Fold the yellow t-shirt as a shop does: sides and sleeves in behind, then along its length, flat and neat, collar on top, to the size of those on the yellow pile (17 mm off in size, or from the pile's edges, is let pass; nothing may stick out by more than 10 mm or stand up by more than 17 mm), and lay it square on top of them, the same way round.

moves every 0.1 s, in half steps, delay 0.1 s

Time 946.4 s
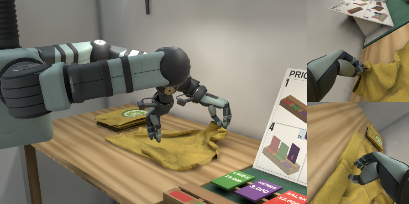C514 R493600554503600492464509593032t513517604i518561605m503562605r490562602e501532471 L549598569525597492408526530000t513467605i519459605m504460606r489462602e449537597

R499500496
R501500496
hold
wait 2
R497504499
R497510499
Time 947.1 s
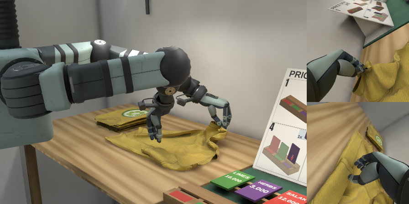C514 R493600554503600492464509593032t513517604i518561605m503562605r490562602e501532471 L549598569525597492408526530000t513467605i519459605m504460606r489462602e449537597

R497514499
R497516499
R498518501
R498518501
R498518501
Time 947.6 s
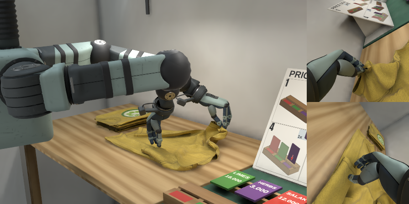C514 R493604554503600492464509593032t513517604i518561605m503562605r490562602e501534471 L549598569525597492408526530000t513467605i519459605m504460606r489462602e449537597

R497518499
R497516499
R498510501
R500504500
hold
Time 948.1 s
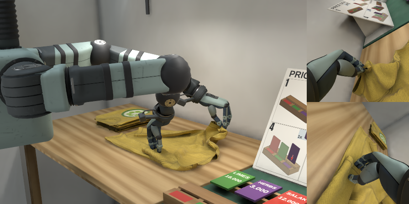C514 R493609554503600492464509593032t513517604i518561605m503562605r490562602e501536472 L549598569525597492408526530000t513467605i519459605m504460606r489462602e449537597

R497500499
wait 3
R499498496t500503500i500497500m500497500r500497500
R500498494t500504500i500495500m500496500r500495500
R501498491m500495500
Rt500504500i500495500m500495500r500495500
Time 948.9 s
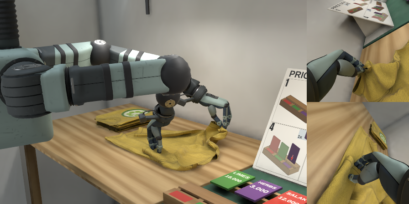C514 R493609554503600492464509593028t513519604i518559605m503560605r490560602e501536471 L549598569525597492408526530000t513467605i519459605m504460606r489462602e449537597

R500500494i500495500m500495500r500495500
R502500493t500503500i500495500m500495500r500495500
R502498493t500503500i500495500m500495500r500495500
R500498494t500503500i500495500m500495500r500495500
R500498494t500503500i500495500m500495500r500495500e503510497
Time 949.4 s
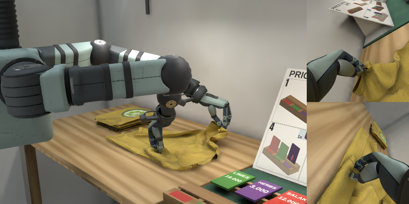C514 R494609552503600492464509593016t513524604i518552605m503553605r490553602e502536470 L549598569525597492408526530000t513467605i519459605m504460606r489462602e449537597

R500500494t500503500i500494500m500495500r500495500
R500500494t500504500i500494500m500495500r500495500
R500500494t500504500i500494500m500495500r500495500
R500498494t500504500i500494499m500495500r500495500
R499498496t500505500i500493498m500494500r500495500
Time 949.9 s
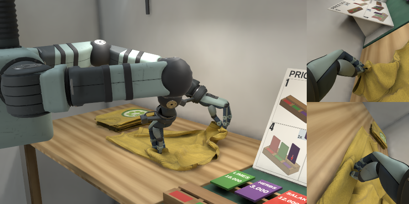C514 R494609551503600492464509593005t513528604i518545606m503546606r490545602e502537469 L549599569525597492408526530000t513467605i519459605m504460606r489462602e449537597

Rt500506500m500494500r500495500
Rt500507499m500494499r500496500
Rt500505499i499497499m501497499
Rt502519493i498489495m501493496
Rt504533484i497481490m502490493
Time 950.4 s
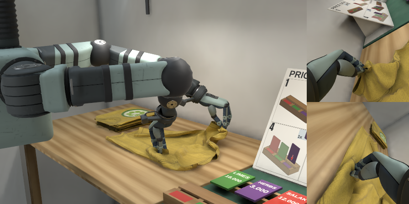C514 R494609551503600492464509593001t512528606i518542606m503541607r489539602e502537468 L549598569525597492408526530000t513467605i519459605m504460606r489462602e449537597

Rt506541476i497475486m502486492
Rm502487492
Rt506538477i497475486
hold
R497498499
R499494498m501488493
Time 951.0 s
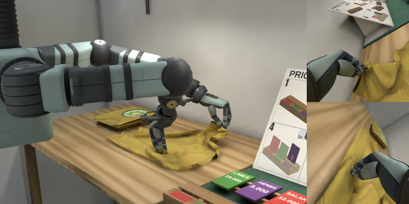C514 R494609551503600492464509593000t513531605i518542605m503539605r490539602e502537468 L549598569525597492408526530000t513467605i519459605m504460606r489462602e449536597

R499490496500502500500
R498488494500504500500
R498486494500506500500
R500484494500508500500
R501482491500510500500
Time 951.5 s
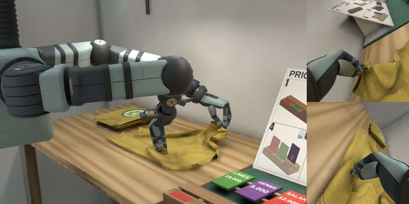C514 R494607550503600491467509594000t513531605i518542605m504539606r490538602e502536467 L549598569525597492408526530000t513467605i519459605m504460606r489462602e449536597

R501480489502510499500
R500478487500512500500
R500476487500514500500
R500476487500516500500
R501476485500518500500
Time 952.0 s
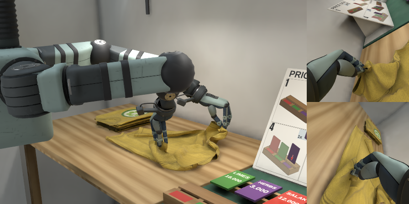C514 R495602547502600491477509597000t513531605i518542605m504539606r490538602e503533463 L549598569525597492408526530000t513467605i519459605m504460606r489462602e449536597

R501476483498520501500
R501478483497522499500
R501478485497520499500
R502480487498518501500
R501486491500514500500
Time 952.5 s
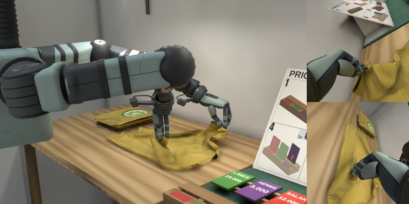C514 R496596543501599490495510599000t513531605i518542605m504539606r490538602e502529458 L549598569525597492408526530000t513467605i519459605m504460606r489462602e449537597

hold
hold
R497500499t505538477
hold
R499496496498502501500 L497498499500498500500
R498492494498506501500 L497498499500496500500
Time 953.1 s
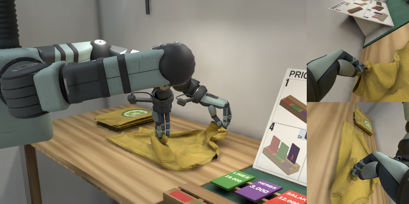C514 R496594542500599490502510599000t513531605i518542605m504539606r490538602e502528457 L549598569525597492408526530000t513467605i519459605m504460606r489462602e449537597

R499488492498512501500 L497496499499494498500
R499486490497514499500e501500496 L497496499499492498500
R498484488497514499500e499498498 L497496499499492498500
R497486486498516501500 L497498499499492498500
R497484486498518501500 L499498498499490498500
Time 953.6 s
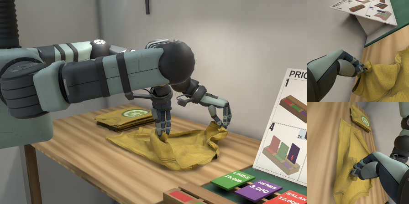C514 R496591540499599488511512599000t513532605i518542605m504539606r490538602e502527456 L549598569526596493407527524000t513467605i519459605m504460606r489462602e449536597

R496484487496518501500 L499498498499488498500
R496486487496518501500 L499496498501488496500e501514502
R495488485496520501500 L497498499501488496500
R497488484496520501500 L497498499499488498500
R496492482496520501500 L499496498499488496500
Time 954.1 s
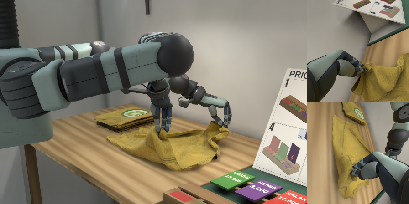C514 R496588536495599485529515595000t513532605i518542605m504539606r490538602e501523455 L549598569529596496406530514000t513467605i519459605m504460606r489462602e448538598

R494494483496522501500 L501496497501486496500
R492494482496522501500 L501498497501486496500
R492496482496522501500e494478502 L501496497499486496500
R491498480496522501500e492474503 L502496499499484496500
R489498480494522502500e494476502 L502496499501482496500
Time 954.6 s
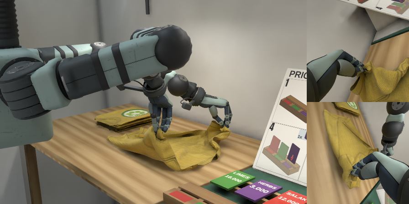C514 R495586531491598483547519586000t513532605i518542605m504539606r490538602e500519455 L550597569533595499405533502000t513466605i519459605m504461606r489462602e449538597

R487496479495522504500e492474503 L502498499501482496500
R487496479497522503500e490470501 L504498499501482496500
R487498479497522503500e488468502 L504496499501482496500
R489500480497522503500e489472506 L502498499503484495500
R487502481497522503500e491478505 L503498497503484495500
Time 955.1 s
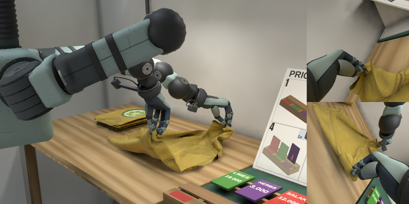C514 R492586526485597482563523574000t513532605i518542605m504539606r490538602e498511456 L552597569536593505408536486000t513466605i519459605m504461606r489462602e451540594

R485504480497522503500e490478508 L503498497501482496500
R485506480497522503500e490480508 L504498499501482496500
R485508480497520503500 L504496499502482493500
R485512480497520503500 L503498497503482495500
R485512482497520503500 L503498497501484496500
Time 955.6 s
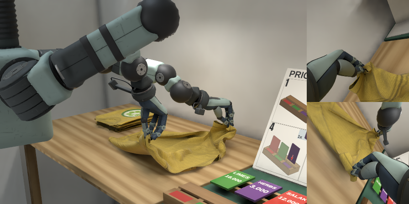C514 R488587520478596483576527559000t513532605i518542605m504540606r490538602e495505457 L554597569539591513413541472000t513466605i519459605m504461606r489462602e453541590

R485512482497518503500 L503498497501484497500
R486510484497516503500e496492506 L503498497501484497500
R486510484497514503500e494488506 L503498497503486497500
R486510484497514505500e497492503 L502498499503488497500
R487510486499514504500 L502498499501488497500
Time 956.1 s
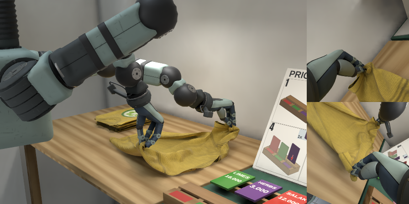C514 R485591515473595485584531545000t513532605i518542605m504540606r490538602e494503459 L555596569539590520420544460000t513466605i519459605m504461606r489462602e456544583

R489510487499512503500 L502498499499488498500
R489510487499510503500 L501498497501490497500
R489510487499510503500 L502498499501490497500
R489510487499510503500 L500498500501490497500
R490508489499508503500 L499500498500492500500
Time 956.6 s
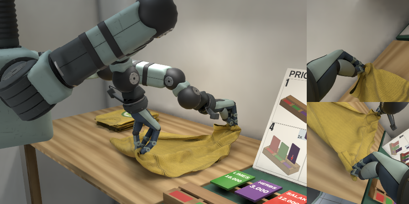C514 R482594512468594487587535534000t513532605i518542605m504540606r490538602e494504459 L557596569539589525425546452000t513466605i519459605m504461605r489462602e458545577

R491508492499506503500 L499500498500492500500
R491508492499506503500 L500498500502492499500
R491506492499506503500 L500498500501494497500
R494504494 L500498500499496498500
R495502497500502500500
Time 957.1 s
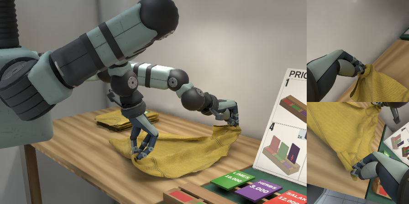C514 R480596509465593489589537528000t513532605i518542605m504540606r490538602e495505459 L558597568538588528429547448000t513466605i519459605m504461605r489462602e460546572

hold
hold
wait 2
L496496501
R496498501
hold
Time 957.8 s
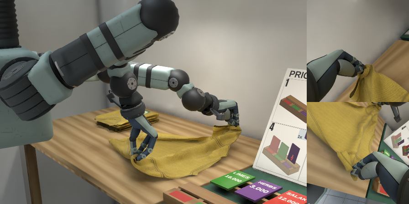C514 R480596509465593489589537528000t513532605i518542605m504540606r490538602e495505459 L558597568538588528429547447000t513466605i519459605m504461605r489462602e460546572

hold
hold
hold
hold
R497502503 L494500502
R497504503 L495504504
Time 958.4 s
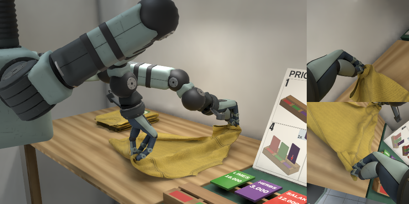C514 R480596509465593489589537528000t513532605i518542605m504540606r490538602e495505459 L558596568538588528429547447000t513466605i519459605m504461605r489462602e460546572

R495506504 L495508504499500503500
R495508504500502500500 L495510504
R495510504 L493510504
R493510504 L493512504498498501500
R493510504500502500500 L493512504
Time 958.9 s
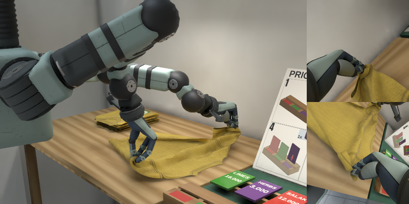C514 R479599510464593489589537527000t513532605i518542605m504540606r490538602e495506462 L557599569537589528429546447000t513466605i519459605m504461605r489462602e459547572

R493510504 L493512504499500503500
R494510506 L494512506
R496510506 L494514506499500503500
R495510504500502500500 L494514506
R493510504 L494512506498500501500
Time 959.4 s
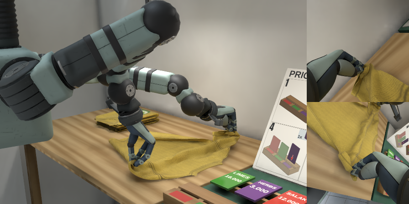C514 R478602511464593490589537526000t513532605i518542605m504540606r490538602e496508465 L556603571535590527428544446000t513466605i519459605m504461605r489462602e459549573

R493510504 L493510504498500501500
R495510504 L493510504499500503500
R495508504500502500500 L493510504499500503500
R495508504 L493510504
R495506504 L495508504498500501500
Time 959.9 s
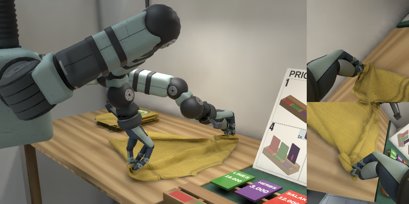C514 R477605512464593490589537525000t513532605i518542605m504540606r490538602e496510468 L555606572533591525427542445000t513466604i519459605m504461605r489462602e459550573

R495504504 L495506504
R496502501
hold
L497498499
hold
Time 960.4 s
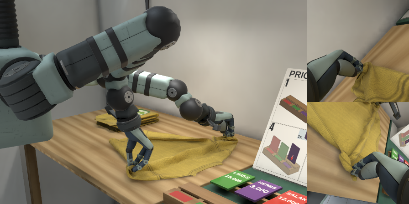C514 R476606513464593490589537525000t513532605i518542605m504540606r490538602e497511469 L555608573533591525427541445000t513466604i519459605m504461605r489462602e458551574

Lt505464477i495523486
Lt503474486i497514492m500504496r499494501
L496496501t501497497i499494500m500490499r499488501
L496494501t500515500i499483500m500480500r500479501
L498494501t500520500i499481500r500481501
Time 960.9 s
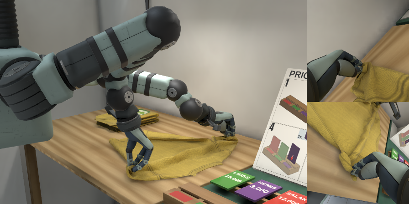C514 R476606513464593490589537525000t513532605i518542605m504540606r490538602e497511469 L555608573533591525427541445000t513465603i519455605m503456605r488454603e458551574

L497496499502500499500t500521501i498482499m501484500r501488499
L497496499t500510501i499491500m500492500r501494499
L498498501501500497500t500502500i500498500m500496500
hold
L496500501501500497500
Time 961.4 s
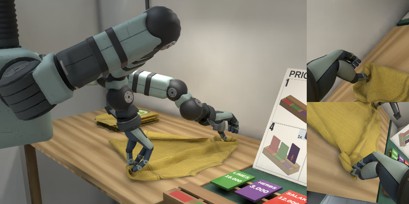C514 R476606513464593490589537525000t513532605i518542605m504540606r490538602e497511469 L555608573534591526428542445034t513484604i517437605m503438605r490438602e458551574

L498498501503500497500t500499500
L500498500503500497500
L499498498503500497500
L499500503501500497500
L501500504
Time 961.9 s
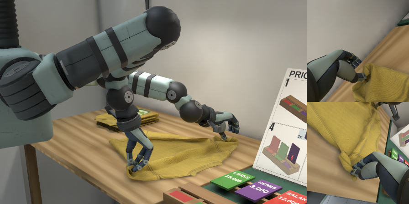C514 R476606513464593490589537525000t513532605i518542605m504540606r490538602e497511469 L555608573536589528429545446032t513483604i518438605m503438605r490438602e458551573

L504500507501502497500
L507498508
L508498510500504500500
L508498512500504500500
L508500512499504498500
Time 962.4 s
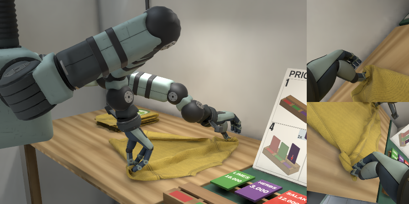C514 R476606513464593490589537525000t513532605i518542605m504540606r490538602e497511469 L558608575537589527428546448032t513483604i518438605m503438605r490438602e459551573

L508498512501504497500
L508498510502506499500
L507498508500506500500
L503498508499506498500
L498498507500506500500
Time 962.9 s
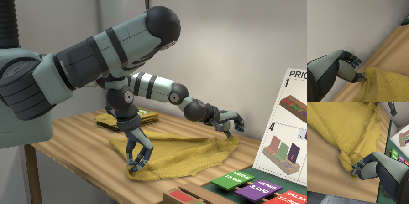C514 R476606513464593490589537525000t513532605i518542605m504540606r490538602e497511469 L561608578539588526426547452032t513483604i518438605m503438605r490438602e459552572

L496494506500506500500
L493490504500506500500
L491484505498506501500
L489478506499506503500
L487470506497508503500
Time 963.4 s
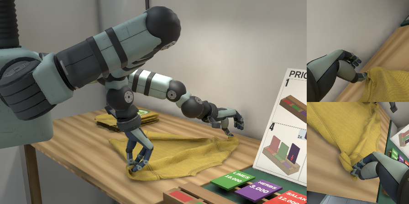C514 R476606513464593490589537525000t513532605i518542605m504540606r490538602e497511469 L560606579540589523423546456032t513483604i518438605m503438605r490438602e458550577

L485466505497508505500
L483464506497508505500
L484466503497510503500
L488478502499506503500
hold
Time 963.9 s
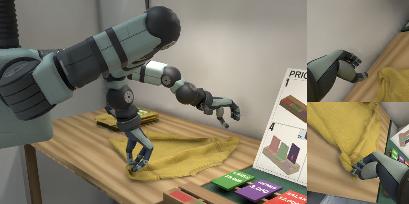C514 R476606513464593490589537525000t513532605i518542605m504540606r490538602e497511469 L557598581539591518418543461032t513483604i518438605m503438605r490438602e455542587

hold
hold
hold
hold
L482490508499504503500e489500525
L463484517497506505500
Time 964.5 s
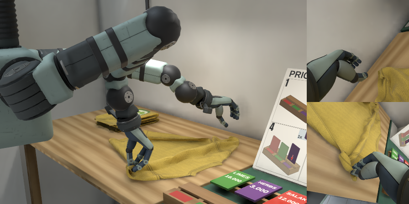C514 R476606513464593490589537525000t513532605i518542605m504540606r490538602e497511469 L557598581538591518418542461032t513483604i518438605m503438605r490438602e455541587

L451480523496508508500
L445478525495510510500
L439478525495510510500
L433480527495512510500
L427482529498512511500
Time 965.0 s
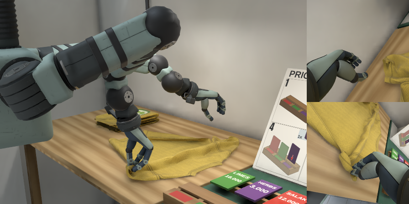C514 R476606513464593490589537525000t513532605i518542605m504540606r490538602e497511469 L544593586533594512412535467032t513483604i518438605m503438605r490438602e445536602

L425482529498512511500
L423484528496512512500
L419490528496512514500e439494546
L418494526498512513500
L418496526498512511500
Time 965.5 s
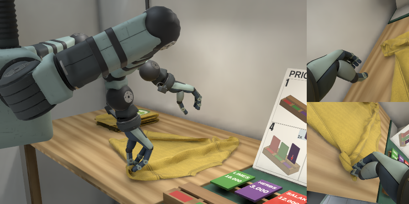C514 R476606513464593490589537525000t513532605i518542605m504540606r490538602e497511469 L523589594523597506406524476032t513483604i518438605m503438605r490438602e428531617

L417498524498512511500
L417502522498512511500
L420504519497510510500
L424506517499510509500
R499500498 L425508517499510509500
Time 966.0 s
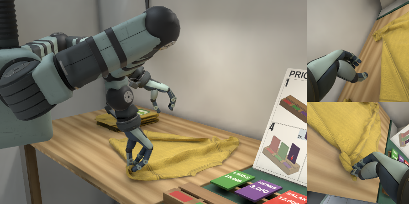C514 R476606513464593490589537525000t513532605i518542605m504540606r490538602e497511469 L500589601514599502402514487032t513483604i518438605m503438605r490438602e408530626

L429508514499508509500
L434510510500506506500
L439510508500506506500
L448510507500506506500
L458508506499506504500
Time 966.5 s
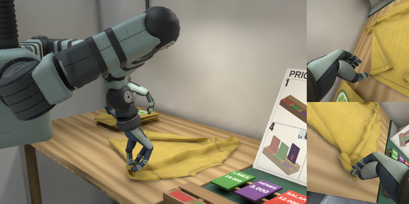C514 R476606513464593490589537525000t513532605i518542605m504540606r490538602e497511469 L481592604507600500400507494032t513483604i518438605m503438605r490438602e391532629

L475506502
hold
Rm501487492
hold
hold
